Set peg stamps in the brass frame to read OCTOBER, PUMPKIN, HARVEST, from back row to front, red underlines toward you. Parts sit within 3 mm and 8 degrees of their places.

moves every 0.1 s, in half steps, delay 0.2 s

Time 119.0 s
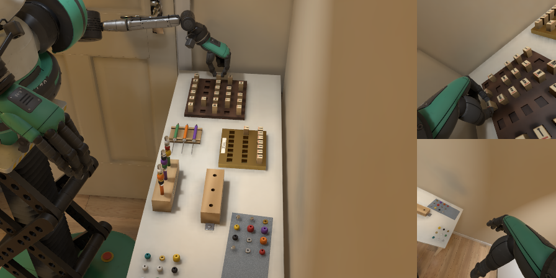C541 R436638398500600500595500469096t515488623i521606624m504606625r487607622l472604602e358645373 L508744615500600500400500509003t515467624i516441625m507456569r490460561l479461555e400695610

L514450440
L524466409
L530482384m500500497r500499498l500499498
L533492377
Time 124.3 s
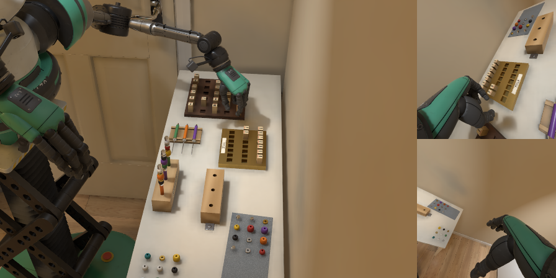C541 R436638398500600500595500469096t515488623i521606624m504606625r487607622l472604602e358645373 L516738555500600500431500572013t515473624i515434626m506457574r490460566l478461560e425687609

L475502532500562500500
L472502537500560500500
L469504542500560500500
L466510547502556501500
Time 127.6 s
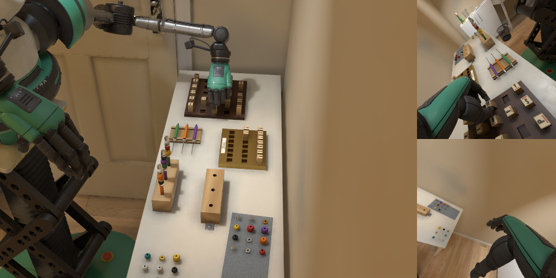C541 R436638398500600500595500469096t515488623i521606624m504606625r487607622l472604602e358645373 L503747574501600500509500600003t515465625i515439625m507456572r490460565l479461558e428688607

L500466500m500500497r500500497
L500444500m500500497r500500497l500500498
L507436485501490503500m500500497r500500497l500500498
L521444463499476502500
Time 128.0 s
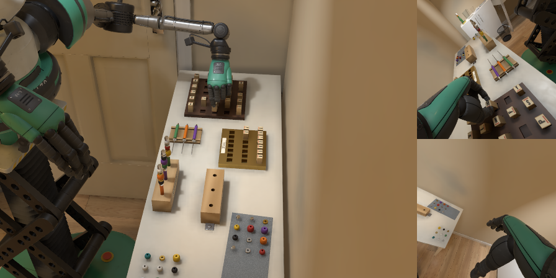C541 R436638398500600500595500469096t515488623i521606624m504606625r487607622l472604602e358645373 L503741574501600500509500600002t515465625i517439626m507456569r490460561l479460555e427685609

L531464446500458500500m500500497r500499497l500499498
L537480441500444500500
L536492442500436500500m500500497l500499498
L530498448498432499500
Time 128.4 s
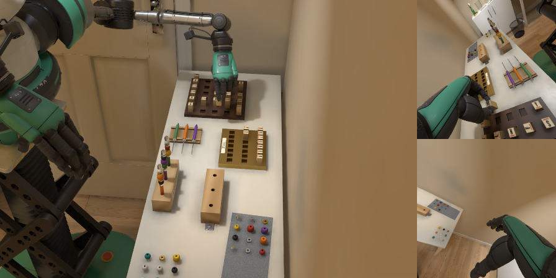C541 R436638398500600500595500469096t515488623i521606624m504606625r487607622l472604602e358645373 L509733565500600501483499598002t515465625i517439626m507456566r490459558l479459553e428684609

L526500455498432499500m500499498r500499499
L526500459498432499500
L526500459499432497500
L524500458501432498500r499499499l500499499
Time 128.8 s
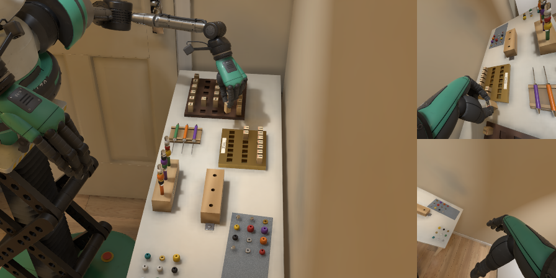C541 R436638398500600500595500469096t515488623i521606624m504606625r487607622l472604602e358645373 L515732555499600500440499580003t515465625i517439626m507455563r490458557l478459551e426685609

L526500455500432500500
L530502453498432499500
L534508446498434499500
L538514439500440500500
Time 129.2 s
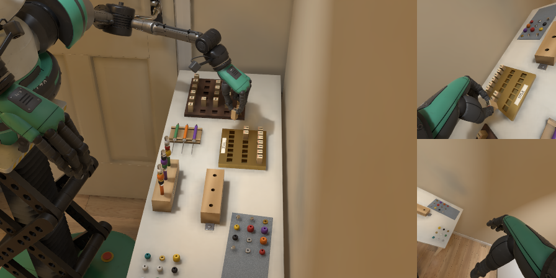C541 R436638398500600500595500469096t515488623i521606624m504606625r487607622l472604602e358645373 L520733546499600500410500543003t515465625i517439626m507455563r490458556l478458551e429690604

L533518443500452500500
L522522462500470500500
L509520482500486500500
L503510495
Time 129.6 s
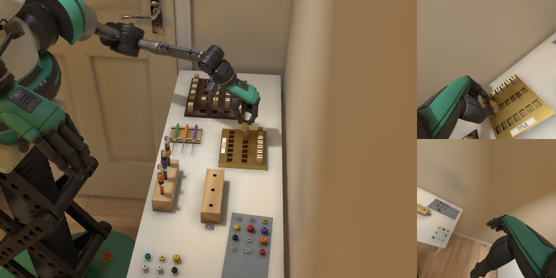C541 R436638398500600500595500469096t515488623i521606624m504606625r487607622l472604602e358645373 L527736535500600499401500511003t515465625i517439626m507455563r490458556l478458551e436700591

L500502500501498498500t503485495i501515495r500499500
hold
hold
hold
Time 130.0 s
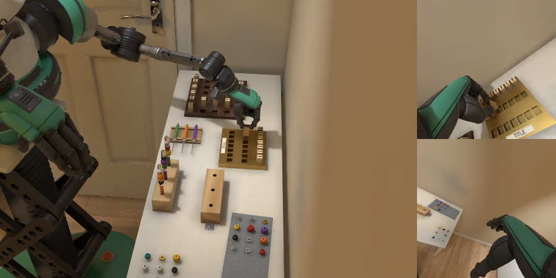C541 R436638398500600500595500469096t515488623i521606624m504606625r487607622l472604602e358645373 L527737534500600500400500508003t516465625i515439625m507455563r490457556l478458551e436700589

L499510502
L498520503502498501500
L496528502
L498528499
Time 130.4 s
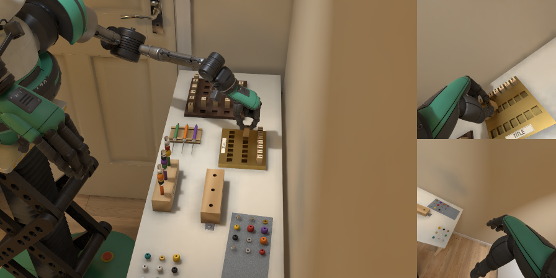C541 R436638398500600500595500469096t515488623i521606624m504606625r487607622l472604602e358645373 L527739535500600500400500508003t516465625i515439626m507455563r490457556l478458551e435701589

L500526500
L500520500
L500516500
L500514500
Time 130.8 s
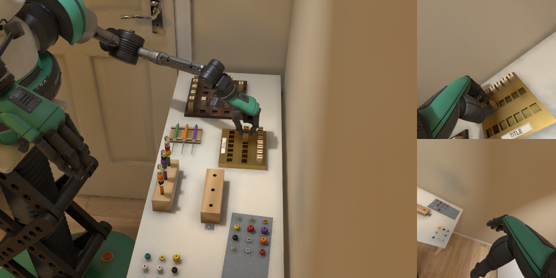C541 R436638398500600500595500469096t515488623i521606624m504606625r487607622l472604602e358645373 L527744535500600501400500507003t516465625i515439626m507455563r490457556l478458551e434702588

hold
hold
hold
Lt501486495
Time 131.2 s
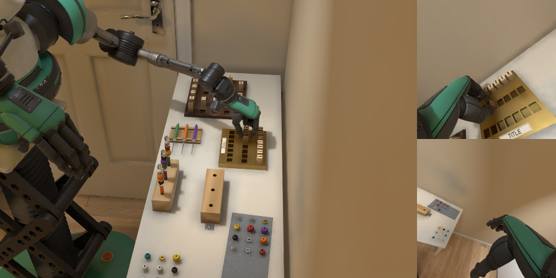C541 R436638398500600500595500469096t515488623i521606624m504606625r487607622l472604602e358645373 L527746535500600501400500508003t516465625i515439626m507455563r490457556l478458551e434703588

hold
L500502500t500493498i501508498
L500504500t501500500i500501500
L500506500t500501500i500499500
L500506500t501501500i500499500
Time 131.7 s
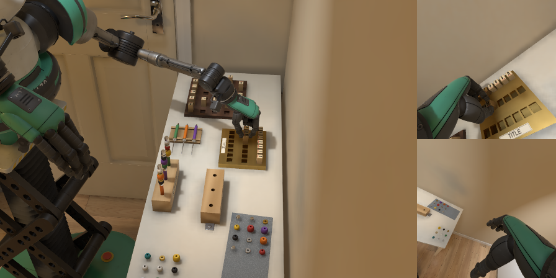C541 R436638398500600500595500469096t515488623i521606624m504606625r487607622l472604602e358645373 L527746535500600501400500507003t515465625i515439626m507455563r490457556l478458551e434703588

Lt500502500i500498500
Lt500502500i499497500
Lt500505500i500496500m500500502r500502503l500502503
Li500498500m500501507r500503504l500501503
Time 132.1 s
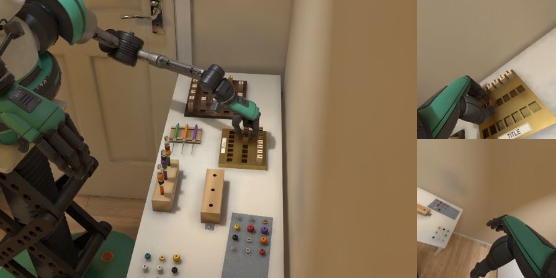C541 R436638398500600500595500469096t515488623i521606624m504606625r487607622l472604602e358645373 L527747535500600501400500507007t516468625i515437626m507455563r490457556l478458551e434703588

L500490500t499503500m500500506r500502507l501502506
L500476500m500500503l501500504
L492460509m500501504r500500504l500500503
L482452524r500500502l500500502
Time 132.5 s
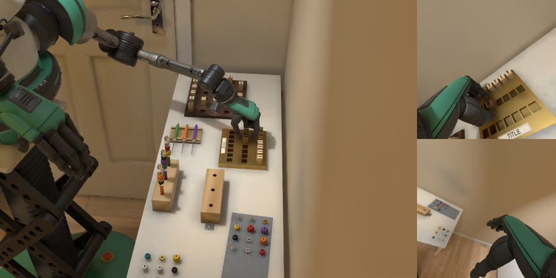C541 R436638398500600500595500469096t515488623i521606624m504606625r487607622l472604602e358645373 L527746535500600501400500508012t515472625i515434626m507456569r490460562l478460555e434703588

L466456547m499501504r500500502
L449468570r500500502
L438482584m500499502l501500501
L435492589
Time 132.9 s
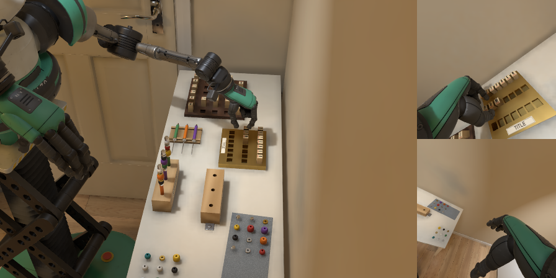C541 R436638398500600500595500469096t515488623i521606624m504606625r487607622l472604602e358645373 L522738541500600501400500507012t515472625i515434626m506457573r490460565l478460558e429698598

L435498589499502502500m500499501
L434498586l500501501e415448560
L435498584500502500500
L436500587500502500500
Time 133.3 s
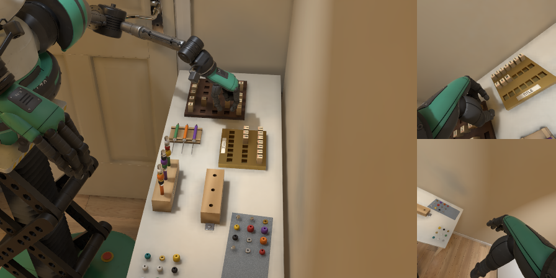C541 R436638398500600500595500469096t515488623i521606624m504606625r487607622l472604602e358645373 L509736559500600500400500508012t515472625i515434626m506456574r490460566l479460559e413686613

L435502592
L436504594
L439512589502500501500
L446520577
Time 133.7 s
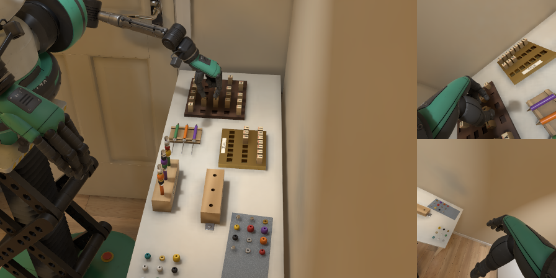C541 R436638398500600500595500469096t515488623i521606624m504606625r487607622l472604602e358645373 L496736577501600499400501509012t515472625i515434626m506456574r490460566l478461560e391686615

L459526557502500501500
L477526533
L491520514
L498510503
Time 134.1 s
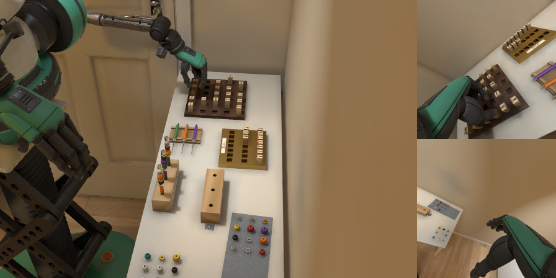C541 R436638398500600500595500469096t515488623i521606624m504606625r487607622l472604602e358645373 L486740591500600500400500509012t515472625i515434626m506456574r490460566l478461560e379686613

hold
hold
L499508502
L500516504
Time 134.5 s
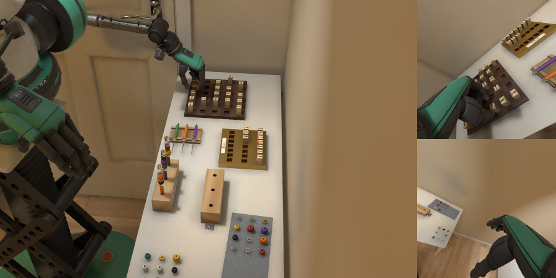C541 R436638398500600500595500469096t515488623i521606624m504606625r487607622l472604602e358645373 L485742592500600500400500509012t515472625i515434626m506456574r490460566l478461560e379686613

L501520503500498500500
L500520500e502500501
L500518500
L499514502
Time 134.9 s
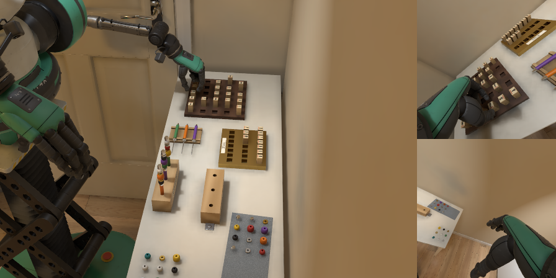C541 R436638398500600500595500469096t515488623i521606624m504606625r487607622l472604602e358645373 L485746592500600500400500508012t515472625i515434626m506456574r490460566l478461560e379687613

L500508500
hold
hold
L500500500
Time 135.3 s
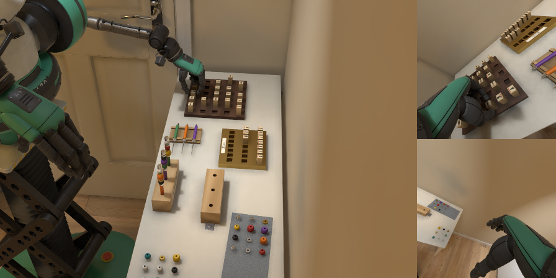C541 R436638398500600500595500469096t515488623i521606624m504606625r487607622l472604602e358645373 L485748592500600500400500508012t515472625i515434626m506456574r490460566l478461560e379687613

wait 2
Lt500493500i500507500
hold
Lt500493499i500508499
Lt500498499i501505499
Lt501493498i502508498m500500499r500500499l500500499
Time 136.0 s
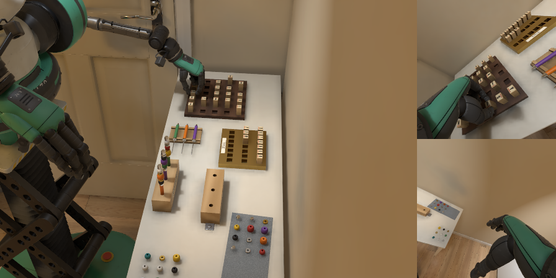C541 R436638398500600500595500469096t515488623i521606624m504606625r487607622l472604602e358645373 L485748592500600500400500508005t515467625i515439626m506456574r490460566l478461560e379687613

Lt501487496i502513496m500500497r500500497l501500497
Lt502483494i503516494
Lt502484495m500500497r500500497l501499497
L500494500i502516494m500500497r500500497l501499497
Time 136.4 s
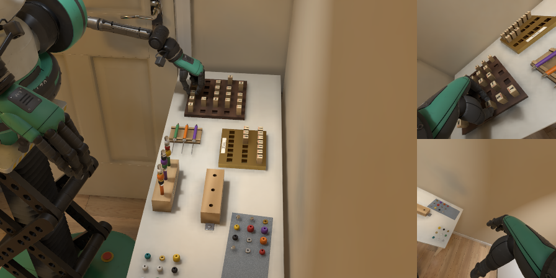C541 R436638398500600500595500469096t515488623i521606624m504606625r487607622l472604602e358645373 L485748592500600500400500508003t515466624i516441626m506456572r490460564l479461557e379687613

L500486500m500500497
L500470500m500500497r500500497l500500498
L500448500
L505436492m500500497r500499497l500500498e502510494
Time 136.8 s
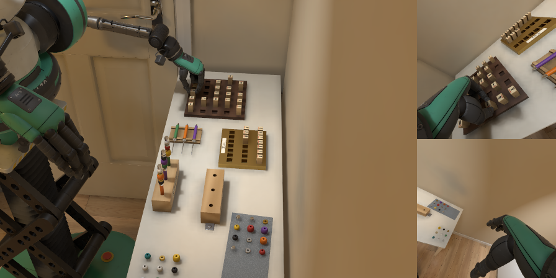C541 R436638398500600500595500469096t515488623i521606624m504606625r487607622l472604602e358645373 L485745592500600500400500508003t515466624i516441626m506456568r490460561l479460554e379686613

L516438475e518518495
L532452449
L551468423m500500497r500499498l500499499
L562482405
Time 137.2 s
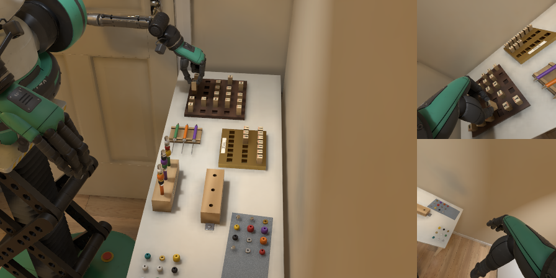C541 R436638398500600500595500469096t515488623i521606624m504606625r487607622l472604602e358645373 L488733587500600500400500508003t515466624i516441626m506456566r490459558l479460552e383688613

L567492398
L566498400
L562498405m500499499r499499499l500499499
L558498411e603494480
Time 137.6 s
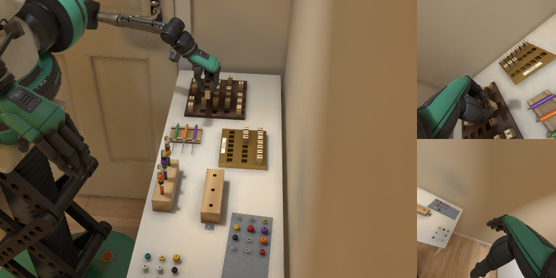C541 R436638398500600500595500469096t515488623i521606624m504606625r487607622l472604602e358645373 L501731567500600501400500508003t515466624i516441626m506456563r490458557l478459552e405686615

L557500418e584536453
L556502415e573562433
L559506407497500501500
L564508403
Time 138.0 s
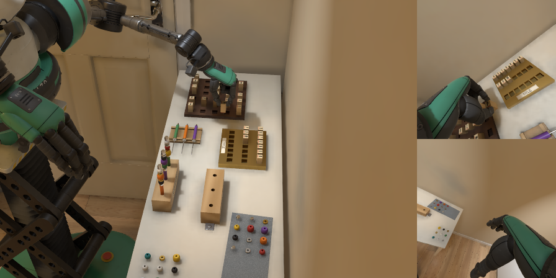C541 R436638398500600500595500469096t515488623i521606624m504606625r487607622l472604602e358645373 L513731550500600501400500508004t515466624i516441626m507455563r490458556l478458551e424690607

L558514411
L547522426
L528528452
L514526478
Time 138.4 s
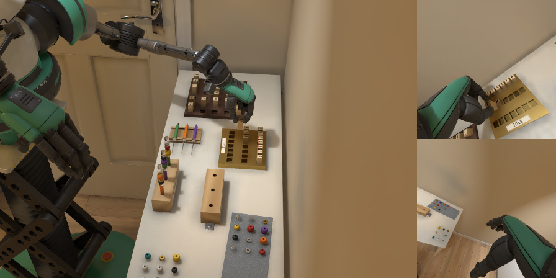C541 R436638398500600500595500469096t515488623i521606624m504606625r487607622l472604602e358645373 L525734532499600501400499508004t515466624i516441626m507455563r490458556l478458551e437699590

L503518495
hold
hold
hold
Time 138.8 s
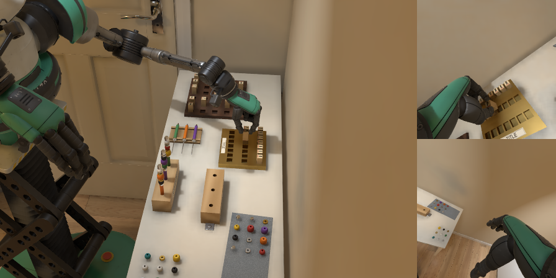C541 R436638398500600500595500469096t515488623i521606624m504606625r487607622l472604602e358645373 L527738529500600500400500508004t515466624i516441626m507455563r490458556l478458551e438701587

L502508501
L502518501500498500500
L500526500
L500528500
L500526500
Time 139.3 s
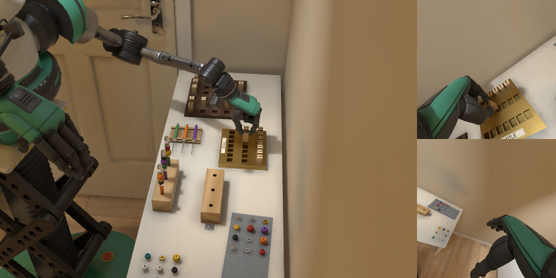C541 R436638398500600500595500469096t515488623i521606624m504606625r487607622l472604602e358645373 L527740529500600500400500508004t515466624i516441626m507455563r490458556l478458551e437702586

L500520500
L500516500
L499514502
L500508500
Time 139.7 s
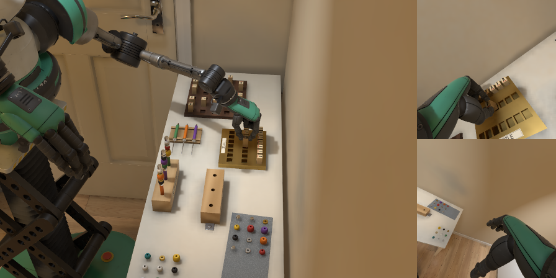C541 R436638398500600500595500469096t515488623i521606624m504606625r487607622l472604602e358645373 L527745529500600500400500508004t515466624i516441626m507455563r490458556l478458551e436703586

L500502500
hold
hold
L500502500t501492498i501508498
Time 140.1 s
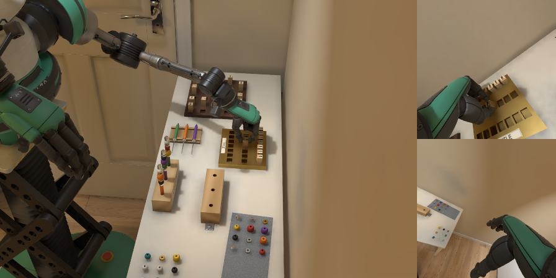C541 R436638398500600500595500469096t515488623i521606624m504606625r487607622l472604602e358645373 L527746529500600500400500507004t515466624i516441626m507455563r490458556l478458551e436703585

L500504500t500499500i500501500
L500506500t500501500i500499500
L500506500t500502500i500499500
Lt500502499i500498499
Lt500502500i499498500
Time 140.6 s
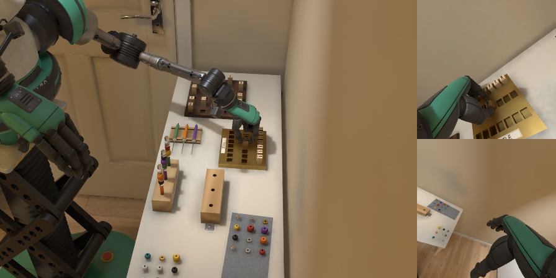C541 R436638398500600500595500469096t515488623i521606624m504606625r487607622l472604602e358645373 L527748529500600500400500508007t515468625i515439626m507455563r490458556l478458551e436703585

L500498500t500504500i499495500m500501504r500500503l500501503
L500494500t500503500i499496500r500501504
L500482500m500501508r500502507l501502506
L500468504m500500505l501501503
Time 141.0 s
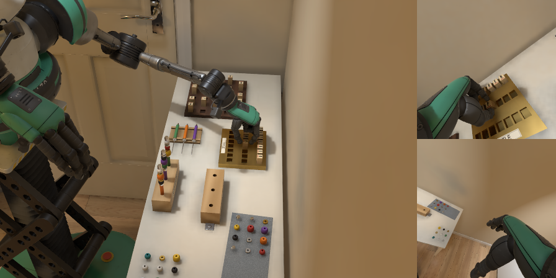C541 R436638398500600500595500469096t515488623i521606624m504606625r487607622l472604602e358645373 L527747529500600500400500508012t515472625i515435626m507456565r490458558l478459553e436703585

L498456518i500501500m500500504r500500504l500500503
L499454539m500500502r500500502l500500502
L497466569m500500502r500500502
L497480595m500500502
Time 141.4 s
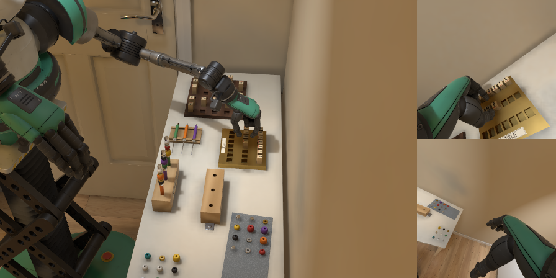C541 R436638398500600500595500469096t515488623i521606624m504606625r487607622l472604602e358645373 L527740533500600500400500507012t515472624i515434626m507456571r490459564l478460557e436701589

L496490608m499500502r500500502l501500501
L497494609500502500500
L497498609m500500502e464450560
L497500609m500500501l500501501e467446557
